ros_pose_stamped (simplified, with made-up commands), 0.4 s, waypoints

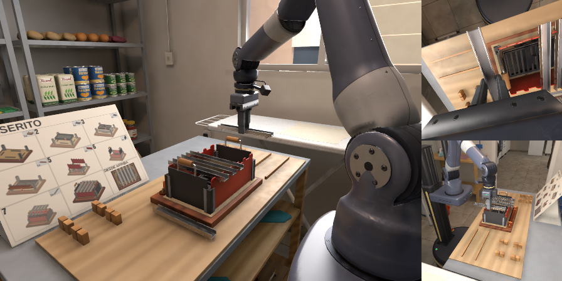R 475 -270 193, 1 0 -100, -1 100 0, 22. Base. Camera 77 462 427, 56 -77 -31, -81 -59 -1
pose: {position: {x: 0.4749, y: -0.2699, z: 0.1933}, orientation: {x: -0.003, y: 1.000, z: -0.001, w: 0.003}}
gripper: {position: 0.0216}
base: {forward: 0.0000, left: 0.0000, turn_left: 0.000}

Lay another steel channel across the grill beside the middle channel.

pose: {position: {x: 0.4902, y: -0.1813, z: 0.1950}, orientation: {x: -0.004, y: 1.000, z: 0.001, w: 0.003}}
gripper: {position: 0.0002}
base: {forward: 0.0000, left: -0.0002, turn_left: 0.000}
